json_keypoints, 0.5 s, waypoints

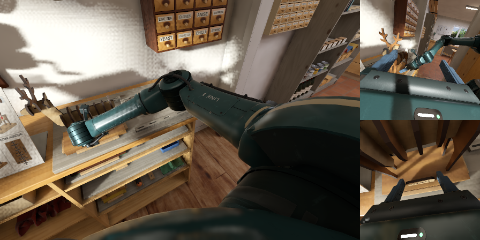R 637 -47 64, 70 -11 -71, -15 -99 -1, 82. L 539 213 279, 12 -99 10, -99 -12 1, 110. Base. Head -40 44. Camera 93 -53 540, 56 -46 -69, -64 -77 0
{"right": {"points": [553.7, -34.0, 149.4, 645.0, 3.7, 64.4, 629.3, -96.8, 63.9]}, "left": {"points": [524.9, 331.5, 266.7, 474.3, 205.4, 279.4, 603.4, 220.5, 278.7]}, "base": [0.0, 0.0, 0.000], "head": [-0.694, 0.761]}

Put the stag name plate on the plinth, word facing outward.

{"right": {"points": [512.7, -33.2, 199.6, 604.0, 4.4, 114.6, 588.3, -96.1, 114.1]}, "base": [0.2, -0.2, 0.000]}
